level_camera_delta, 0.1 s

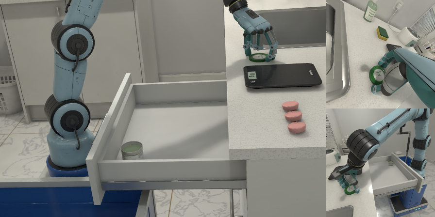R 278 564 1543, 1 100 -1, 68 -1 -74, 71, tips 18 11 148, 28 101 149, 7 100 149, -12 48 79, -25 46 71. Camera 724, -4 43 90, 100 9 0

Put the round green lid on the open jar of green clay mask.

R499500500500500500493t500504500i500496500m500495500r500500500l500500500
